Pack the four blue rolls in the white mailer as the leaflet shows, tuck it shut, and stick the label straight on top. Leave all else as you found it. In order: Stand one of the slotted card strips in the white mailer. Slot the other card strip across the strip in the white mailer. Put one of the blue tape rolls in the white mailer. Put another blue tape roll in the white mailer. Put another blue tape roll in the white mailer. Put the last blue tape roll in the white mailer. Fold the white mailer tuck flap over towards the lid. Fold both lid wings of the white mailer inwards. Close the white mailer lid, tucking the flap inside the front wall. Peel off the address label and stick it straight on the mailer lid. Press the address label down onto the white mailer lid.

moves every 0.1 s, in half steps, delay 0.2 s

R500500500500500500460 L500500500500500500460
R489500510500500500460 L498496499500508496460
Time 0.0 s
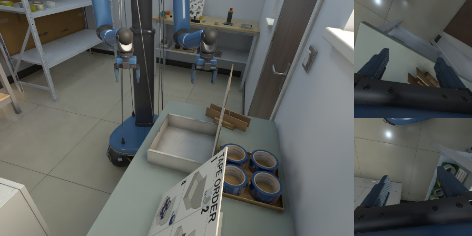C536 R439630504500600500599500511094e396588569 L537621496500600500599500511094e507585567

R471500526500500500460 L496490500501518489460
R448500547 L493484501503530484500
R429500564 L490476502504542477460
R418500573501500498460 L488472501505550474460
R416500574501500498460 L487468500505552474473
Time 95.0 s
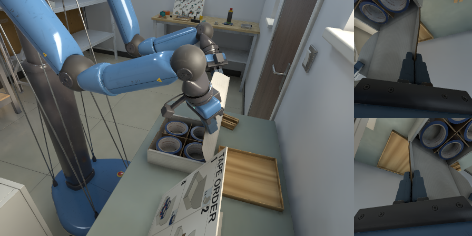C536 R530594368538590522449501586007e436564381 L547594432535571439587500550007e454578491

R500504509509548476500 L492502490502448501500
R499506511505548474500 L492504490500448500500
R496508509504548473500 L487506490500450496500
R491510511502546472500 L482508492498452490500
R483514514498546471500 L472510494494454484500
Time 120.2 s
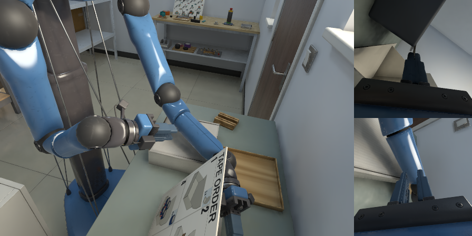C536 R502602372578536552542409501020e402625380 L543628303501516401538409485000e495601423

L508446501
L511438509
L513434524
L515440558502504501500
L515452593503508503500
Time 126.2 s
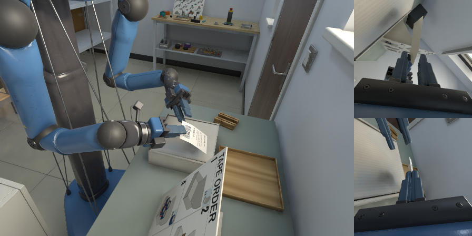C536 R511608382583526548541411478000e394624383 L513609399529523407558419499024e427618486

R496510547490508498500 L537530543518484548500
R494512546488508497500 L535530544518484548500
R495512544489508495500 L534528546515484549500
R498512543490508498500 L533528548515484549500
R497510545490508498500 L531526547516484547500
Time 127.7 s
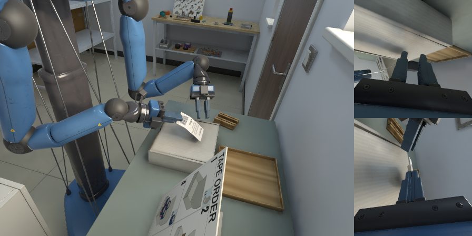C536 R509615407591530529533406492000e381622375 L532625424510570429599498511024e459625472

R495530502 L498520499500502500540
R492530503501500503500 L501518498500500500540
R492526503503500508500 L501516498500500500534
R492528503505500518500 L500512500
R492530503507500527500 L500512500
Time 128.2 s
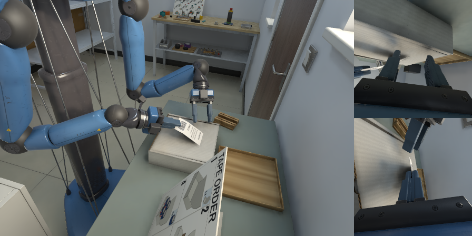C536 R508622408590531530535407491000e379621374 L532630423509570429599498510058e457625472

R493528501506498529500 L500512500
R496524500505498527500 L500510500
R498518499504500520500 L500512500
R498510499
hold
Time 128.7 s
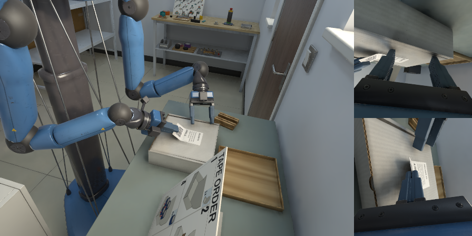C536 R506629408582548532554417487000e382622376 L532631423509570429599498510070e455624472

R500502500499500502500
L500512500
hold
R498502499499500502510
R498502499499500502509
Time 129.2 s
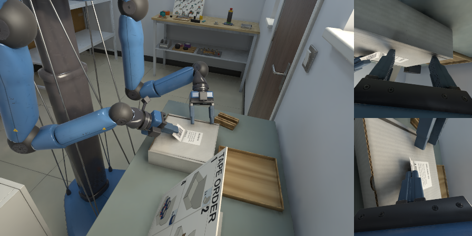C536 R506630408580550532557419486000e384623376 L532631424509569429599498510070e455625472

hold
hold
hold
hold
R495494496
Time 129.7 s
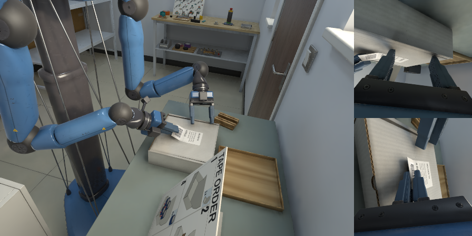C536 R506630408580551532557419486009e383623376 L532631424509569429599498510070e455625472

R480484491 L501510498
R476482491495496502500 L500508500
R486482496488488508500 L500508500
R503488503478480514500
R517492510471472520500
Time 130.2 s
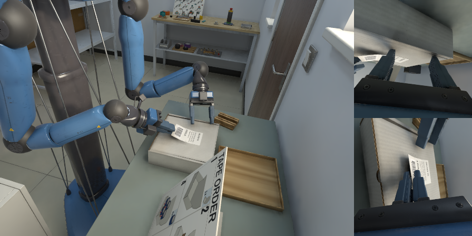C536 R502628407578553533559420490009e381622376 L532631424509570429599498510070e455625472

R523492513468470523500
R522492510466470522500
R531496505469472519500
R551500499475474517500
R573506489481482513500
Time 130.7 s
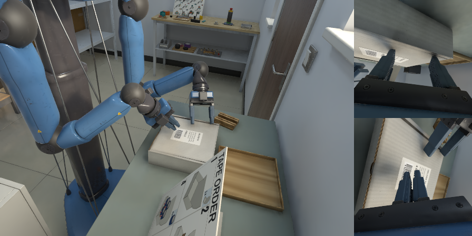C536 R506625409558575532569434528009e403625379 L532631424509570429599498510070e455625472

R588512481
R584516479
R565516483
R540518490
R518524495
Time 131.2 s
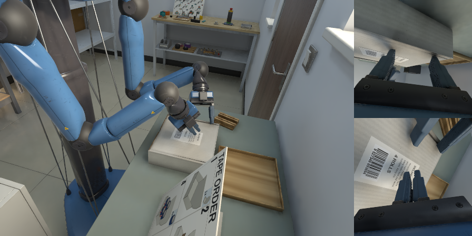C536 R526628405549582529570443543009e428621382 L532631424509570429599498510070e455625472

R497524501
R478516505
R465508510
R455510512
R450510514
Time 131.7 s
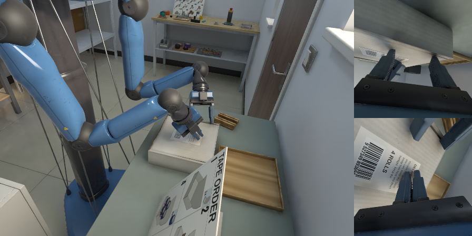C536 R527632405550581529570442542008e428621382 L532631424509570429599498510070e455625472

R450510514
R449510516
R447510515
R447510515
R449510516
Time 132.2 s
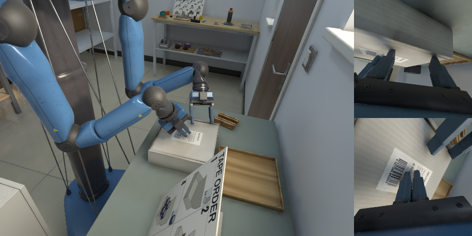C536 R515632408551581529569441542007e417623381 L532631424509570429599498510070e455625472

R454502514
R459490512
R474484508
R492488503
hold
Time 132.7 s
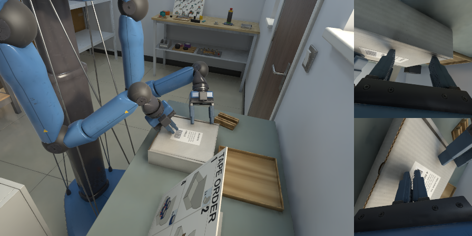C536 R503631411550582529570442542009e407624380 L532631424509570429599498510070e455625472

R502500501
hold
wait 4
R504482500500500500536 L501484498500500500500
R506462501502500496500 L502458496496500500500
R509444504508500488500 L504428491486500498500
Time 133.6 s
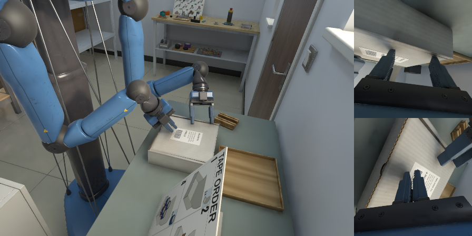C536 R502630411549582529570442542009e407624380 L532631424509570429599498510070e455625472

R512436508510500483500 L502414486479500497500
R512440508511500481500 L500422487479500497500
R510456507509500484500 L500444491484500497500
R505478504 L500472496
L501490498
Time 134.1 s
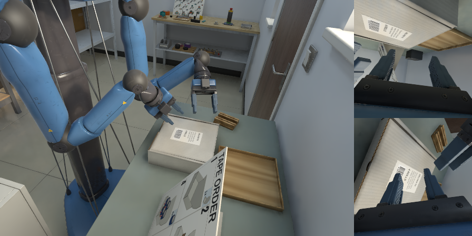C536 R505616413558574535563432538045e411624381 L533614421510560420599498510070e462625472

hold
hold
hold
hold
hold
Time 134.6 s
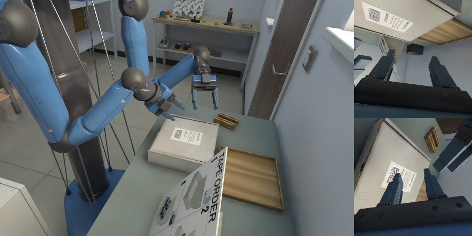C536 R506613413560571536561430537045e411624381 L533610420510557419599497511070e463624472

R498500499
hold
hold
hold
hold
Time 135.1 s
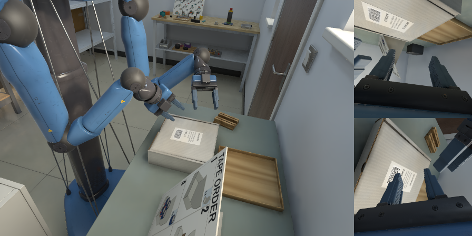C536 R506613413560571536561430537045e411624381 L533610420510557419599497511070e463624472

done
